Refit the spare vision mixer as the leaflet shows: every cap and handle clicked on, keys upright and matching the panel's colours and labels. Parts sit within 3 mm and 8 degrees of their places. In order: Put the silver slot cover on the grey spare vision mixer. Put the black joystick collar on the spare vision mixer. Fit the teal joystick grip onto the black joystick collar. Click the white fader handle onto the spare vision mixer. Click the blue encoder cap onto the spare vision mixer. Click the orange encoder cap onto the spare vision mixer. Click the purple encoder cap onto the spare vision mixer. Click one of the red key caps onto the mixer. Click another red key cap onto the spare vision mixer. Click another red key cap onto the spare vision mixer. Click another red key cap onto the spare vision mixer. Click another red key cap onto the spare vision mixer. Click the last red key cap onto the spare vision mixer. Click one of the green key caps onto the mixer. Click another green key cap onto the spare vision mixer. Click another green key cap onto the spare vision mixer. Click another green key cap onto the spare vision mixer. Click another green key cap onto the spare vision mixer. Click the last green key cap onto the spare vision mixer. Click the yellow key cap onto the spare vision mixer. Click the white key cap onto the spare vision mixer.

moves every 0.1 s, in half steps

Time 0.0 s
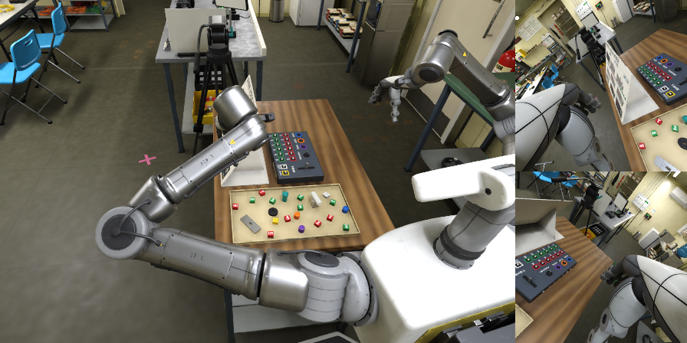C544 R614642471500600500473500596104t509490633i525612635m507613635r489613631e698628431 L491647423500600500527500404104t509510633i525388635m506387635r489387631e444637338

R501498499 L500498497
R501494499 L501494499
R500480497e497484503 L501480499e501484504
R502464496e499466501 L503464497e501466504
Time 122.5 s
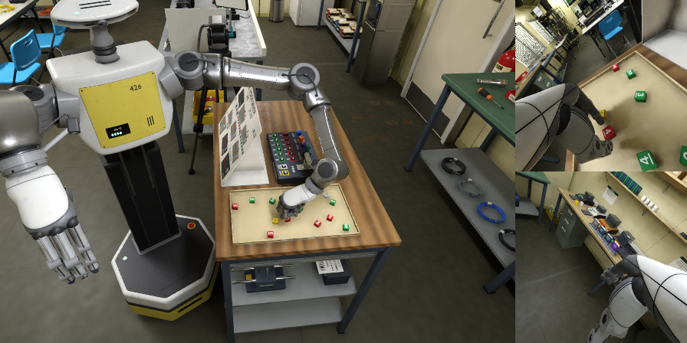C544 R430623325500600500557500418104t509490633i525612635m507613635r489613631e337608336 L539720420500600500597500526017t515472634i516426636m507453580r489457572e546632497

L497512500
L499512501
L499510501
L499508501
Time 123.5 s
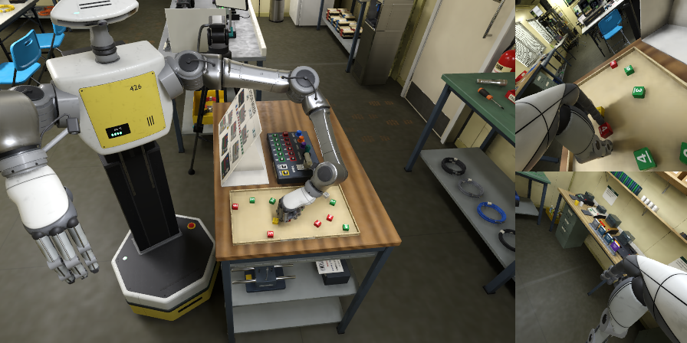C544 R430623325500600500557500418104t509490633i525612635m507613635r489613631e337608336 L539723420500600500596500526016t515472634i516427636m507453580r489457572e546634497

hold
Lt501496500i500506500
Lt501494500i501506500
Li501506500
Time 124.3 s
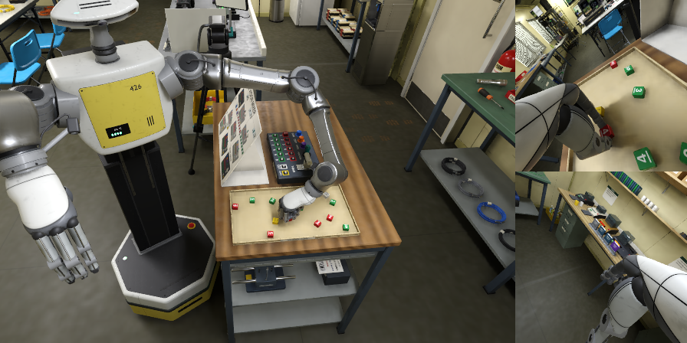C544 R430623325500600500557500418104t509490633i525612635m507613635r489613631e337608336 L539723420500600500596500526006t516466634i517437635m507453578r489457569e546634497

Lt505463483i507533482m500500497r500500497
Lt505463483i507534482m500500497r500500497
Lt505463483m500500497r500500497
Lt504464483m500500497r500500497
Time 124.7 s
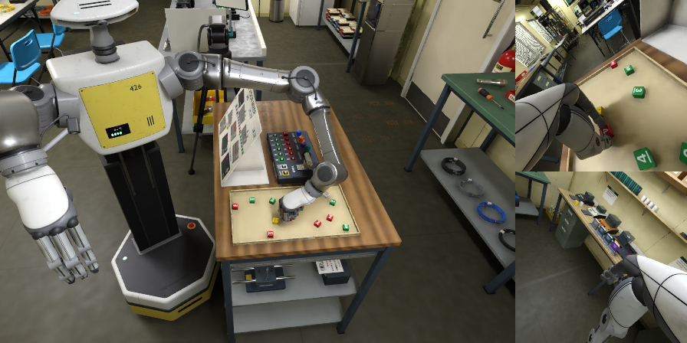C544 R430623325500600500557500418104t509490633i525612635m507613635r489613631e337608336 L539723420500600500596500526005t516466634i517436635m507453574r489457566e546634497

Lt504464483m500500497r500499497
Lt504464483m500500497r500499497
Lt504464484m500500497r500499497
Lt504464484m500500497r500499498
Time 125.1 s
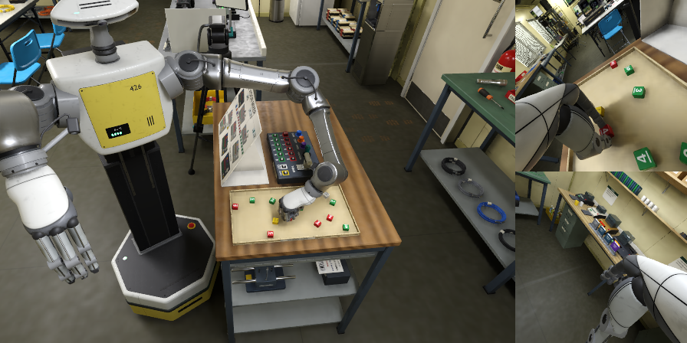C544 R430623325500600500557500418104t509490633i525612635m507613635r489613631e337608336 L539723420500600500596500526005t516466634i517436635m507453570r489455562e546634497

Lt504464484m500499497
L497490503t504464483r500498499
L498478504t504464483
L499462511500506500500t504464483
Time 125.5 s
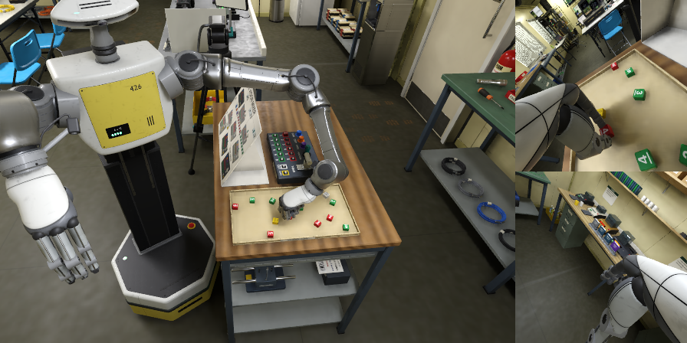C544 R430623325500600500557500418104t509490633i525612635m507613635r489613631e337608336 L539720420500600500597500526005t516465634i517436635m507452568r489453560e546633497

L500450524500512500500t504464483
L502442547500524500500t504464484
L505442568500536500500t504464484
L505448581501542501500t504464484
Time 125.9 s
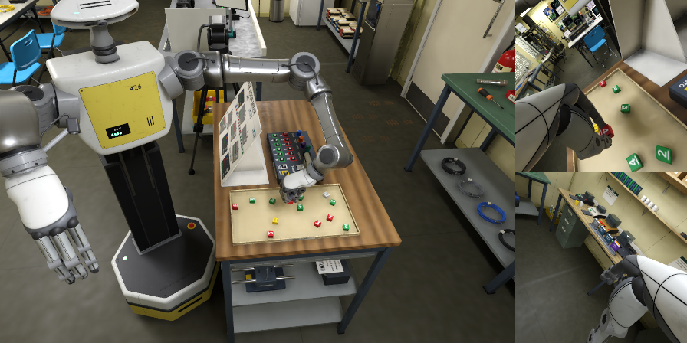C544 R430623325500600500557500418104t509490633i525612635m507613635r489613631e337608336 L540708431500600499600500506005t516465634i517436635m507452568r489453560e547626504

L505456587503546503500t504464483
L508466590503550503500t504464483
L507472592501552501500t504464483
L507478592504550502500t504464483
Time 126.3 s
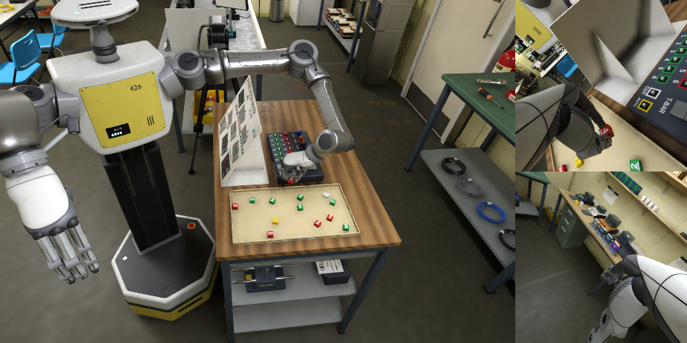C544 R430623325500600500557500418104t509490633i525612635m507613635r489613631e337608336 L541702450499600499595501470005t516465634i517436635m507452568r489453560e545619513

L506482594504550502500t504464483
L506486594504552502500t504464484
L506490594503552500500t504464484
L506494594503552500500t504464483
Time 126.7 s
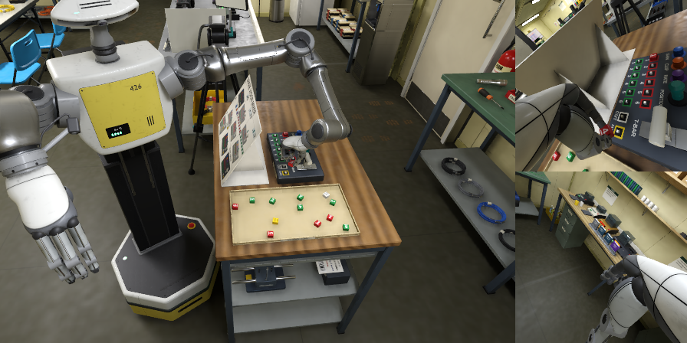C544 R430623325500600500557500418104t509490633i525612635m507613635r489613631e337608336 L543699470499600500578501437005t516465634i517436635m507452568r489453560e543613522

L505496595504550502500t504464483
L505500595504550502500t504464483
L506506594504552502500t504464483
L506510594503552500500t504464483
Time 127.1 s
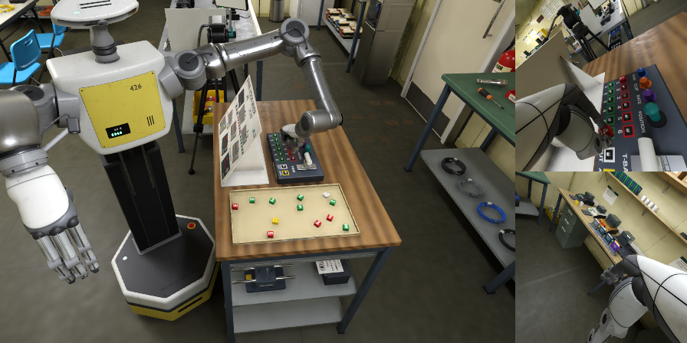C544 R430623325500600500557500418104t509490633i525612635m507613635r489613631e337608336 L544700490498600502549503413005t516465634i517436635m507452568r489453560e538608532

L505516592503550500500t504464483
L505522584503546500500t504464483
L503526572504540499500t504464483
L503530554501528499500t504464483
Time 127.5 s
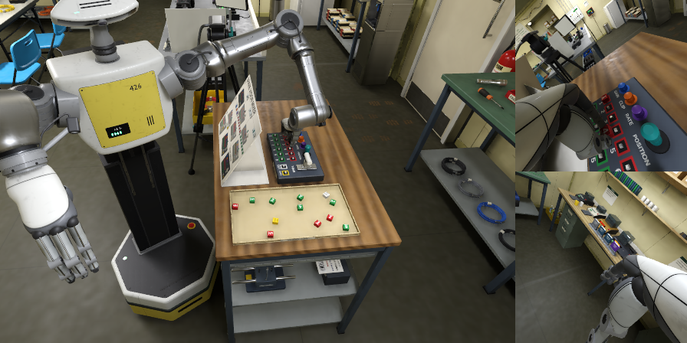C544 R430623325500600500557500418104t509490633i525612635m507613635r489613631e337608336 L545705507499600504520504402005t516465634i517436635m507452568r489453560e533603540

L501532537501520499500t504464483
L499526520t504464483
L497518508501504499500t504464483
L497508503t504464483
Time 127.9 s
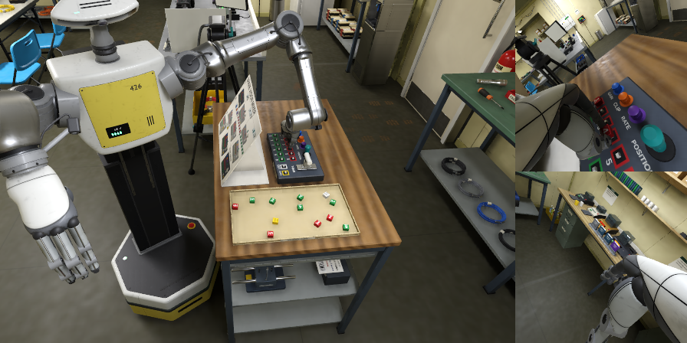C544 R430623325500600500557500418104t509490633i525612635m507613635r489613631e337608336 L546711510499600505514505401005t516465634i517436635m507452568r489453560e533604541

Lt504464483
L496498501500500500500t504464483
Lt504464483
Lt504464483
L499498501t504464483
L499498501497500500500t504464483
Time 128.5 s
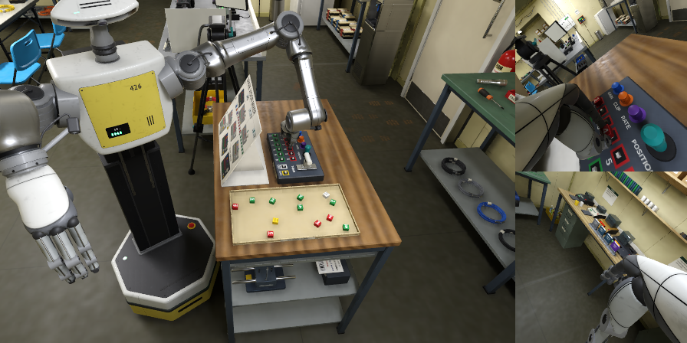C544 R430623325500600500557500418104t509490633i525612635m507613635r489613631e337608336 L545711510499600505513505401005t516465634i517436635m507452568r489453560e533604541

L499500501493498498500t504464483
L499502501493496498500t504464483
L499504501t504464483
L497506500t504464483
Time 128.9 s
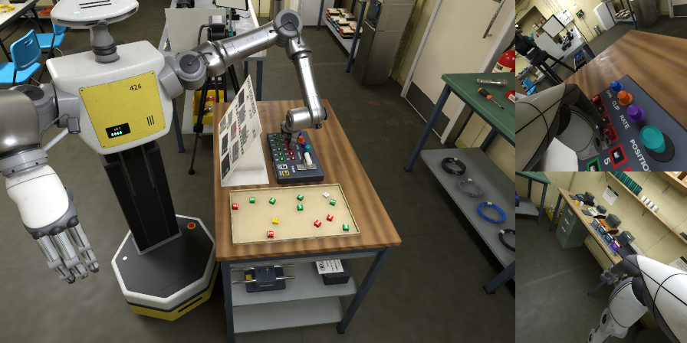C544 R430623325500600500557500418104t509490633i525612635m507613635r489613631e337608336 L546712510500600501515501401005t516465634i517436635m507452568r489453560e533604542

L497512500t504464483
L497514500t504464483
L499514501t504464483
L499514501t504464484
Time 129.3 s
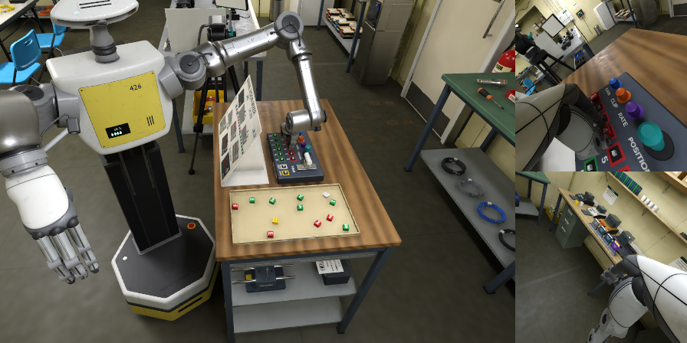C544 R430623325500600500557500418104t509490633i525612635m507613635r489613631e337608336 L546714510500600501515501401005t516465634i517436635m507452568r489453560e534605541

Lt504464484
L499508501t504464484
L499502501t504464484
L499496501t504464484
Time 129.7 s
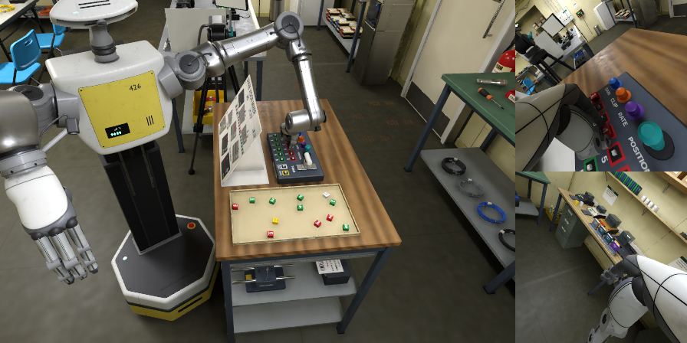C544 R430623325500600500557500418104t509490633i525612635m507613635r489613631e337608336 L546714510500600501515501401005t516465634i517436635m507452568r489453560e534605541

L499492501t504464484
L499492501t504464484
L499496501t504464484
Lt504464484
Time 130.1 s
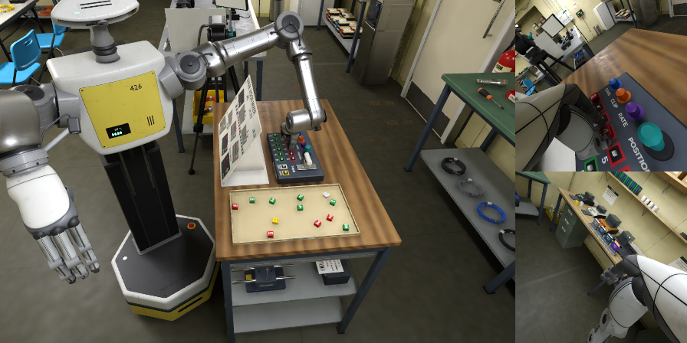C544 R430623325500600500557500418104t509490633i525612635m507613635r489613631e337608336 L546714510500600501515501401006t516466634i517436635m507452568r489453560e533605541

Lt504464484
Lt504464484
Lt504464484
Lt504464484
L499498501t502481494i503519493
Lt500501500i500501500
Li500499500
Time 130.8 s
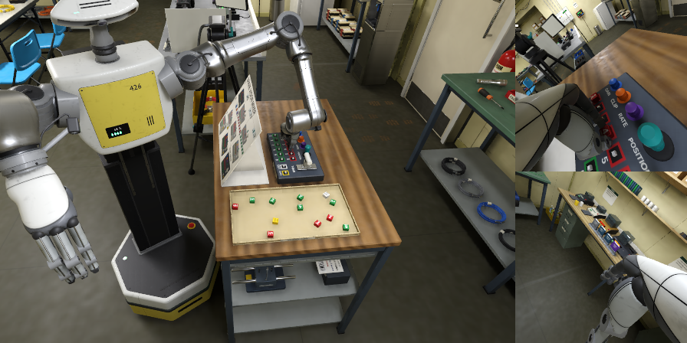C544 R430623325500600500557500418104t509490633i525612635m507613635r489613631e337608336 L546714510500600501515501401008t516468634i517435636m507452568r489453560e533605541

hold
L497496500t500500499i500500499
Li500499500
L497492500t500504500i500496500m500500501
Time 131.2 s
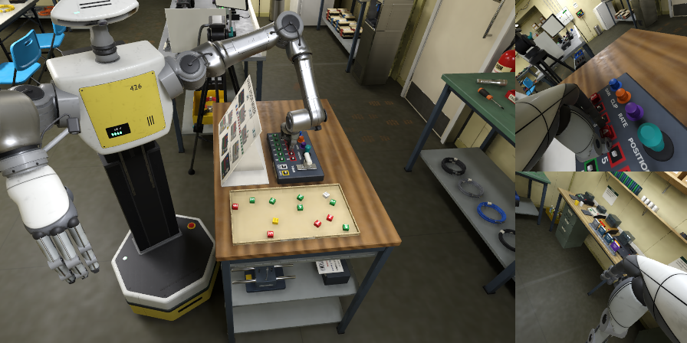C544 R430623325500600500557500418104t509490633i525612635m507613635r489613631e337608336 L546714510500600501515501401010t515469634i517433635m507452568r489453560e533605541

L497486500t499507500i500491500m500499504r500502505
L497480500t498509500i499489500m500501504r500503507
L497478497500502500500t499506500m500501508r500503507
L499474487500506500500m500500506r500501506
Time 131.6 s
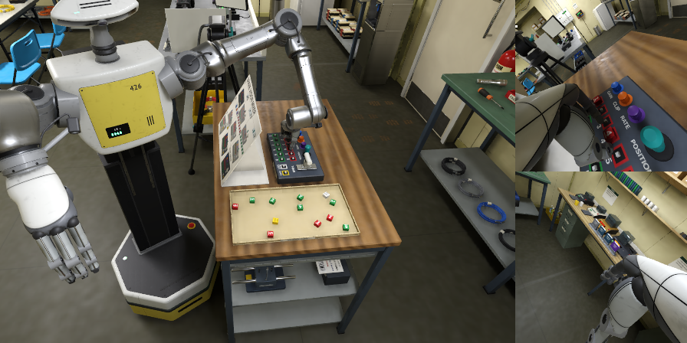C544 R430623325500600500557500418104t509490633i525612635m507613635r489613631e337608336 L546710510500600501514501401024t514477634i516422635m507453575r489457568e532603542

L503466470500512500500m500500506
L504462448500520500500m500500502
L506464422500530500500m500500502r500500501
L504470408500538500500m500500502e528514448
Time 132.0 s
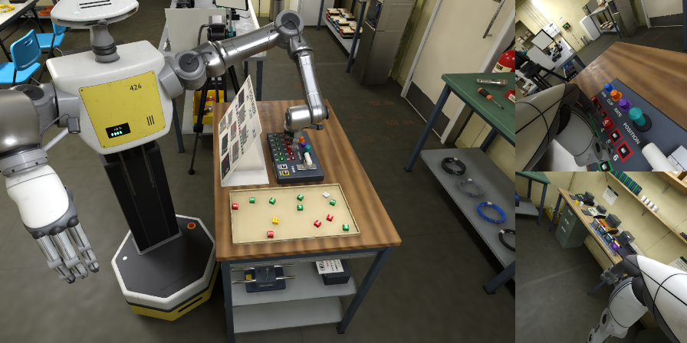C544 R430623325500600500557500418104t509490633i525612635m507613635r489613631e337608336 L548702497500600501497501400025t514478634i516422635m507452579r489456571e534603539

L498474402500542500500
L494478401501544499500
L486484403499546499500
L477488405499548499500
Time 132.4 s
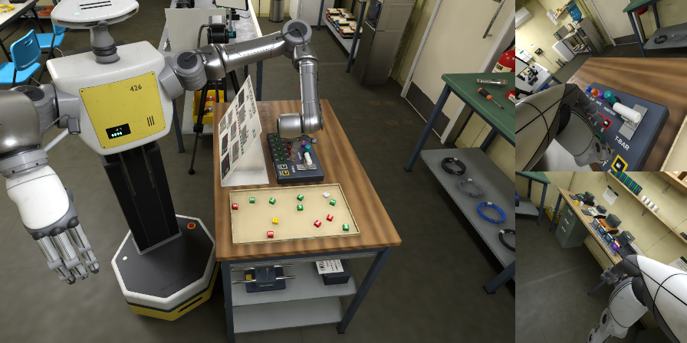C544 R430623325500600500557500418104t509490633i525612635m507613635r489613631e337609336 L547699476500600500464501407025t514478634i516422635m507453580r489456571e540607526

L468490408500548500500
L458494411500550500500
L452498417499550499500
L444502422497552500500e513514424
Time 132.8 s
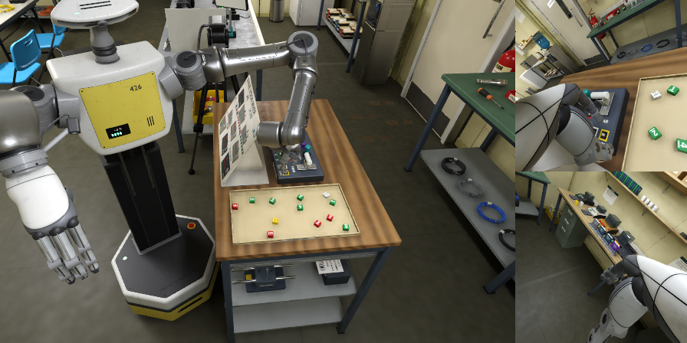C544 R430623325500600500557500418104t509490633i525612635m507613635r489613631e337608336 L538698457501600501433501426025t514478634i516422635m507453580r489456571e545611511

L435504430499552501500e510514424
L427508439500550500500e507520421
L420512446500548500500e505524418
L415514453499548501500e499526418
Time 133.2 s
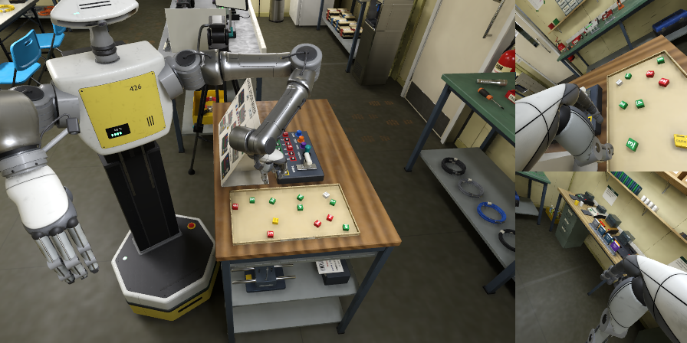C544 R430623325500600500557500418104t509490633i525612635m507613635r489613631e337608336 L523700443500600501410501456025t514478634i516422635m507453580r489456571e546615495

L410518459499546501500e495528413
L408524466499544501500e485516396
L405530472500542500500e476504377
L411534478500536500500e466506375
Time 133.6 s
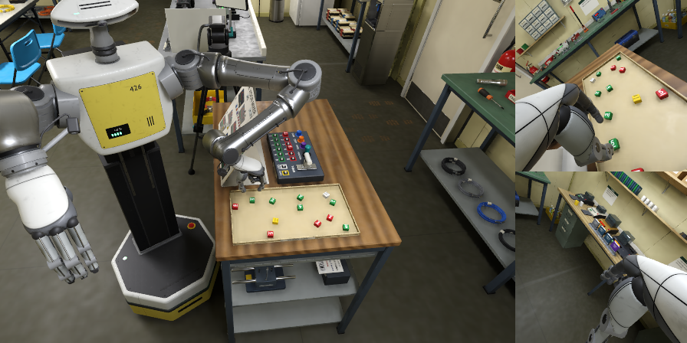C544 R430623325500600500557500418104t509490633i525612635m507613635r489613631e337608336 L503706436501600500401501487025t514478634i516422635m507453580r489456571e544619472

L419538484499532501500e461512387
L438542491499524501500e464522412
L458540498501516501500e471520435
L476534500501508501500e478514458
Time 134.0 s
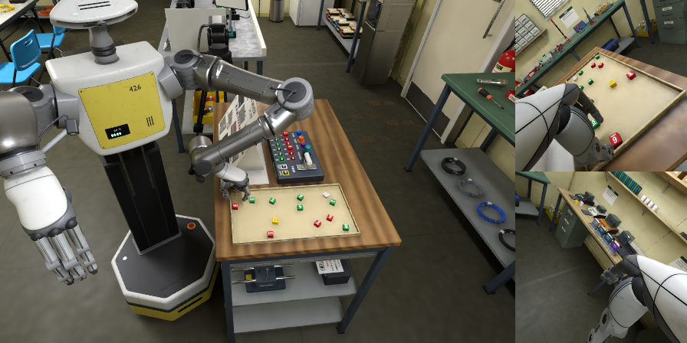C544 R429623324500600500557500418104t509490633i525612635m507613635r489613631e337609336 L492715433500600500400500503025t514478634i516422635m507453580r489456571e536623452

L490524501500504500500e487510477
L497514503
hold
hold
hold
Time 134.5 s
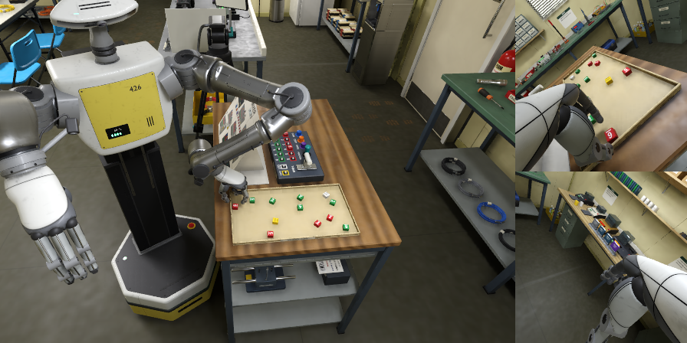C544 R430623325500600500557500418104t509490633i525612635m507613635r489613631e337608336 L491718433501600500400501504025t514478634i516422635m507453580r489456571e535625448

L501500501499522501500t500499500i500502500
L501502499500542503500t500496500i500504500
L501502499501546501500
L501504501500540500500t500497500i500504499
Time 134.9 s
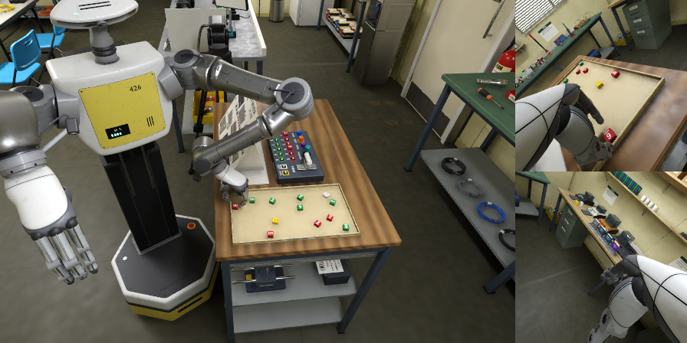C544 R430623325500600500557500418104t509490633i525612635m507613635r489613631e337609336 L491718433500600501404499527020t514475634i516424636m507453580r489456571e535621450

L501508501499528501500t501489498i502512497m500500498r500500498
L500512503499516501500t500499500i500501500m499500500r500500501
L500514503500508500500t500497500i500503500r500500499
L499514501t499505501i499494501m500500501r500500501
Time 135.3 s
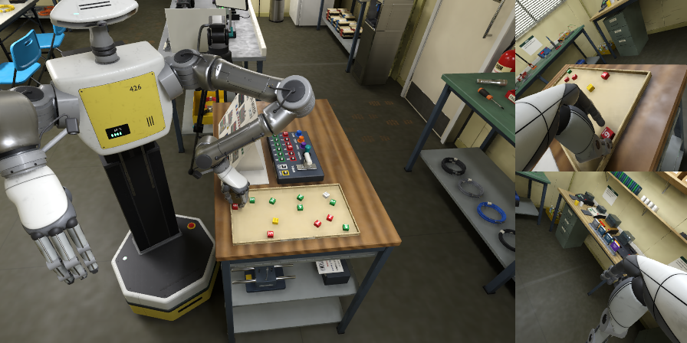C544 R430623325500600500557500418104t509490633i525612635m507613635r489613631e337609336 L491721433499600500409499541013t515470633i517429635m506453580r489457571e536621451

L500512500i499496501
L500514500t499504501
L501514501t499505502
Lt499506502
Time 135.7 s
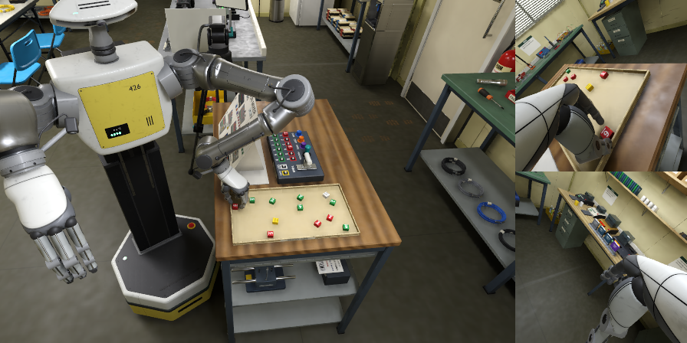C544 R429623325500600500557500418104t509490633i525612635m507613635r489613631e337609336 L491721433499600501409498541015t515470633i516425636m507453580r489456571e536620452

hold
Lt499507502
Lt499507502
L500510503t498508502
L499504501497498497500
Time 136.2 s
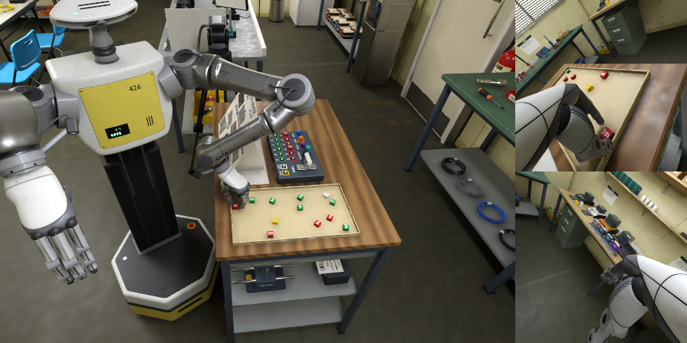C544 R429623325500600500557500418104t509490633i525612635m507613635r489613631e337609336 L492721432498600501409498541016t515471634i516425636m507453580r489456571e536620452

L499494501t498509502
L498486504
L498482504t500501500
L498486504t501496499
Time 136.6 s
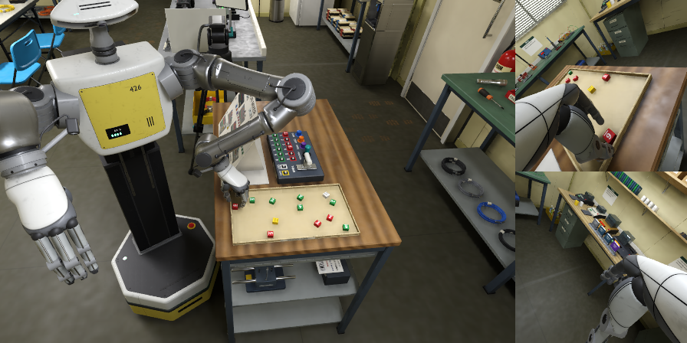C544 R430623325500600500557500418104t509490633i525612635m507613635r489613631e337609336 L491718432499600500409499540023t514478635i516425636m507453580r489456571e536619452

L497492503t501495499
L499496501
hold
hold
hold
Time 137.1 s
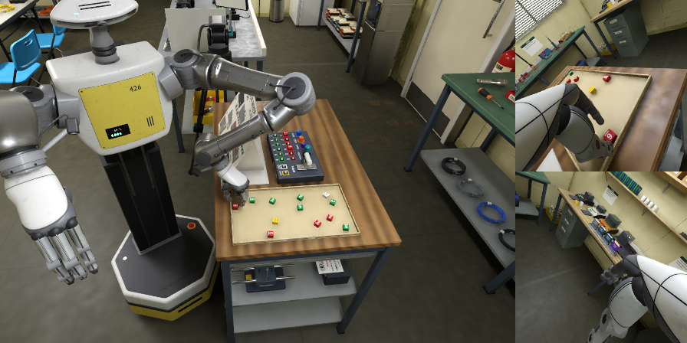C544 R430623325500600500557500418104t509490633i525612635m507613635r489613631e337609336 L491718432500600500408500540019t514474635i516425636m507453580r489456571e536618451

hold
L500500503
hold
L500500503
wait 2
L500492503499498499500t500502500i500497500
L500488503499494499500t499503500i500496500
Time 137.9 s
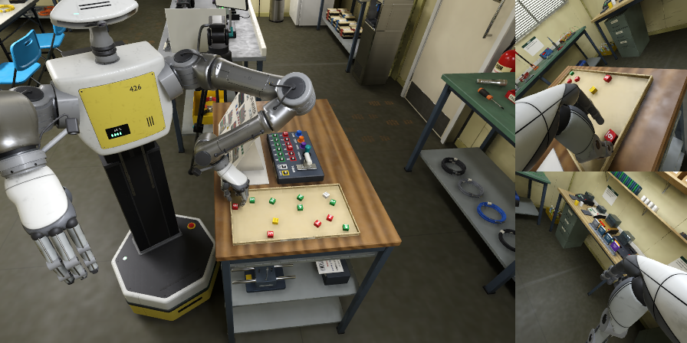C544 R430623325500600500557500418104t509490633i525612635m507613635r489613631e337609336 L491717433500600500408500539020t514475635i516424636m507453580r489456571e536618452

L498486504500484500500
L497486503500474500500
L497492503500466500500
L499500501501464499500e492518485
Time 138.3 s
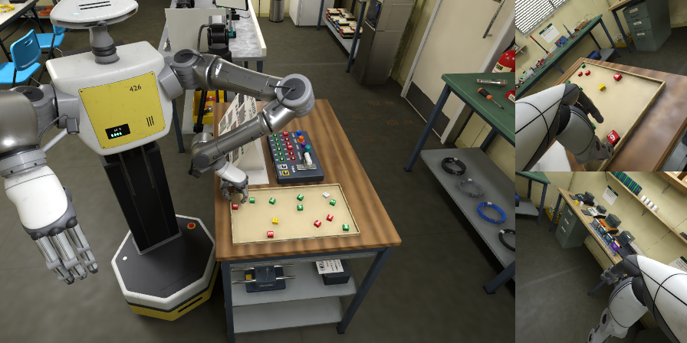C544 R429623325500600500557500418104t509490633i525612635m507613635r489613631e337609336 L491715433500600500402500520024t514477635i516421636m507453580r489456571e536619451

L499506501501468499500
L499510501500474500500
L498512504500484500500
L498512504500492500500
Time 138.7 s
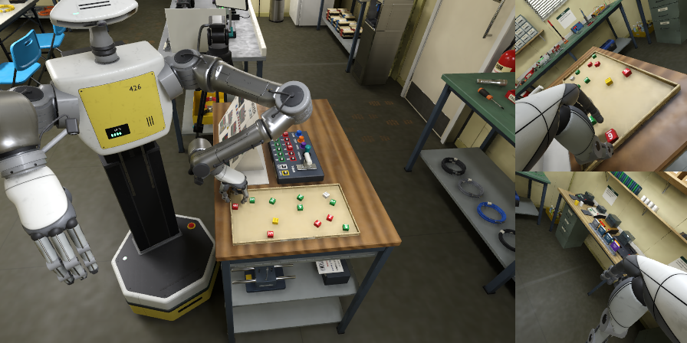C544 R430623324500600500557500418104t509490633i525612635m507613635r489613631e337608336 L491717433500600500400500504024t514477635i516421636m507453580r489456571e535624449

hold
hold
hold
L499500501t501494500i500505500
L497502503t501493500i500506500
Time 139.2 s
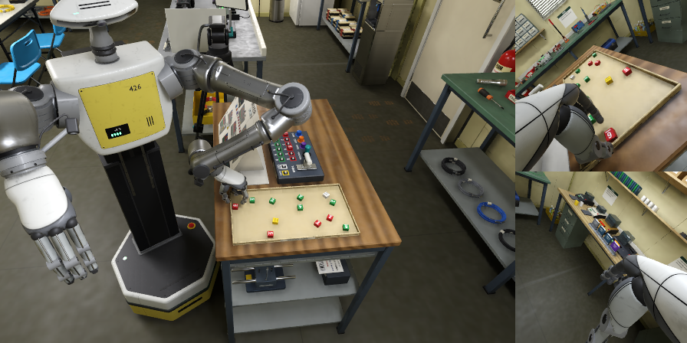C544 R429623325500600500557500418104t509490633i525612635m507613635r489613631e337608336 L491718433500600500400500503020t514474635i516424636m507453580r489456571e535625448

L497502503t501493500i500507500
L497502503t501494500i500507500
L496502504t501495500i500507500
L496502504t501495500i501507500
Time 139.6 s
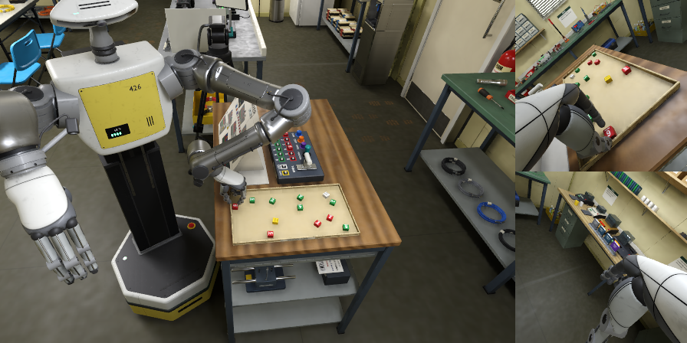C544 R430623325500600500557500418104t509490633i525612635m507613635r489613631e337608336 L490719433500600500400500503008t516467635i516432636m507453580r489456571e534626448

Lt501495500i501507500
L497502503t501495500i501507500
L496502504t501495500i501507500
Lt501495500i501507500
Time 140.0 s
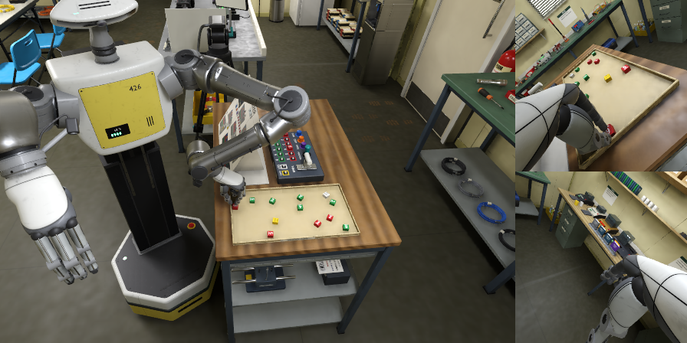C544 R430623325500600500557500418104t509490633i525612635m507613635r489613631e337608336 L489719433500600500400500503000t517461635i518440636m507453580r489456571e534627447

Lt501495500i501506499
L499500501t501495500i500504499
L499502501t500496499i500505499
L500504503t500495498m500500498r500500498
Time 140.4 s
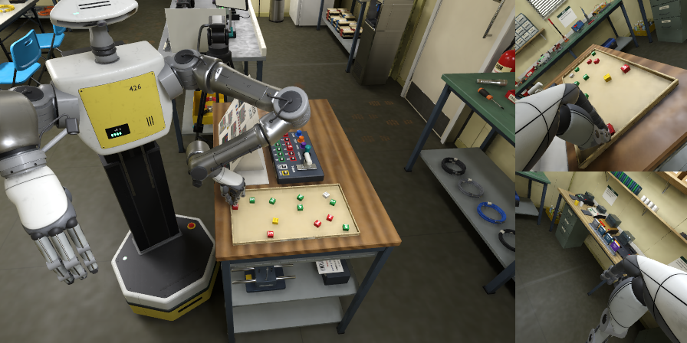C544 R429623325500600500557500418104t509490633i525612635m507613635r489613631e337608336 L489720433500600500400500503000t517457635i518445636m507453580r489456571e534627447

L500504503t501495498i501505498m500500497r500500497
L500504503m500500496r500500497
L501504501m500500497r500500497
L504504502m500500497r500499498
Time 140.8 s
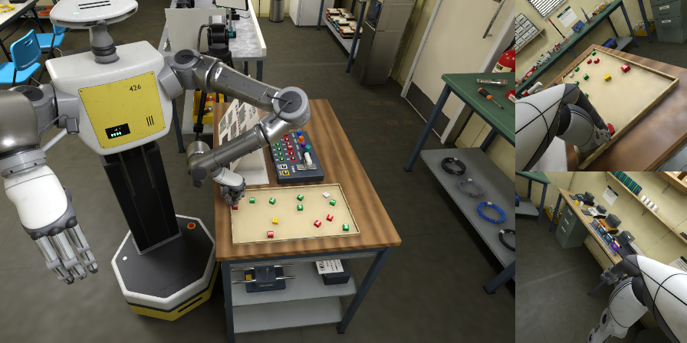C544 R429623325500600500557500418104t509490633i525612635m507613635r489613631e337608336 L490720434501600500400501503000t517457634i518445635m507453575r489456567e534628447

L508504500r500499498
L513504496
L516502497t501495498i501502499
L514502498t501495498
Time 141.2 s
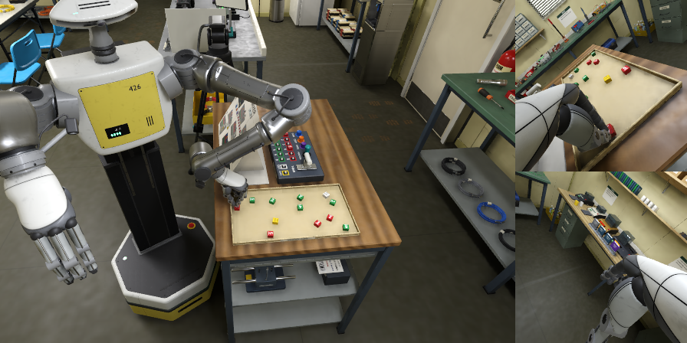C544 R429623324500600500557500418104t509490633i525612635m507613635r489613631e337608336 L492720433501600500400501503000t517458634i519446635m507453574r489455566e535626449

L513502499
L508502500t501496499i500502500
L504494502
L503488503
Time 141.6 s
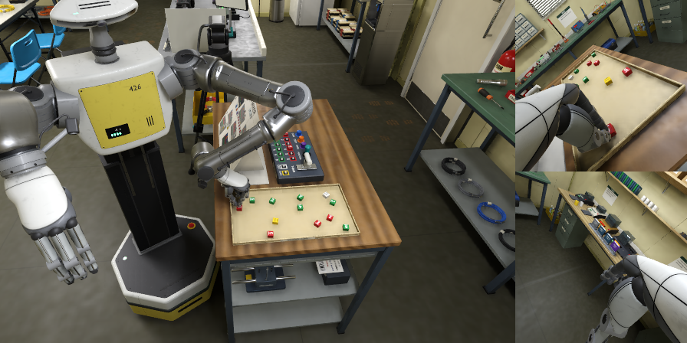C544 R430623324500600500557500418104t509490633i525612635m507613635r489613631e337608336 L493719432500600500400500503000t517458634i518445636m507453574r489455566e536625450

L500490503
hold
hold
hold
Lt500499499i500500499
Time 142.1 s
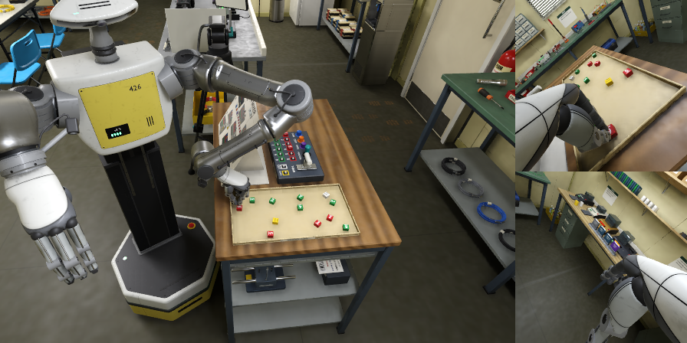C544 R430623325500600500557500418104t509490633i525612635m507613635r489613631e337608336 L493718432500600500400500503000t517458634i518445636m507453574r489455566e536624451

Lt499508500i499490501m500500503r500501502
L501498501t497518500i498480501m500500505r500501505
Lt497520500i498477500m500500506r500501505
Lt498513500m500500502
